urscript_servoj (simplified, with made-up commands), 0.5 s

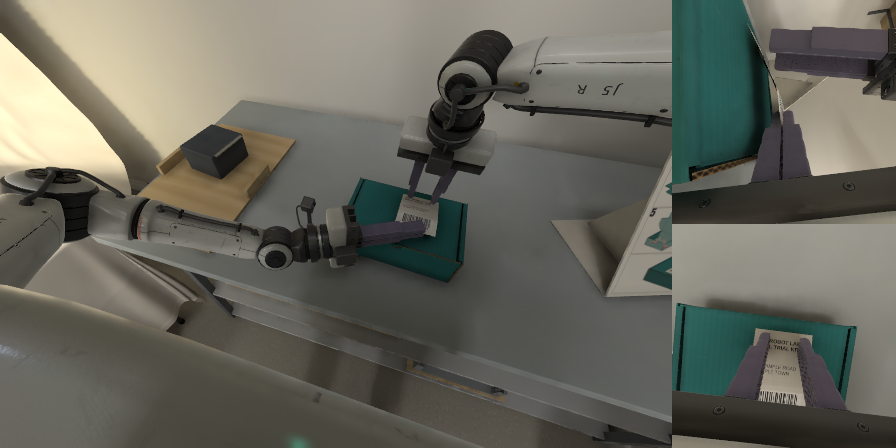R joints 107 13 -111 84 -85 72 74, 548 -40 113, 25 -2 -97, -7 -100 0, 35. L joints 61 46 -103 109 80 25 -112, 460 -37 102, 44 -90 0, 0 0 100, 0. Torso joints 342. Base. Head 17 52. Camera 142 22 484, 59 18 -79, 29 -96 0
right: servoj([1.8686, 0.2285, -1.9297, 1.4640, -1.4897, 1.2498, 1.2843])
right: rq_move(186)
left: servoj([1.0625, 0.7961, -1.7963, 1.9105, 1.4035, 0.4319, -1.9463])
left: rq_move(254)
set_torso([0.342])
set_base([0.000, 0.000, 0.0000])
set_head([0.2979, 0.9080])

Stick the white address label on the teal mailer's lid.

right: servoj([1.8365, 0.2246, -1.9581, 1.4687, -1.5253, 1.2049, 1.3060])
left: servoj([1.0748, 0.7938, -1.8101, 1.9001, 1.3759, 0.4366, -1.9107])
left: rq_move(236)
set_base([0.000, 0.000, 0.0002])
set_head([0.2959, 0.9075])
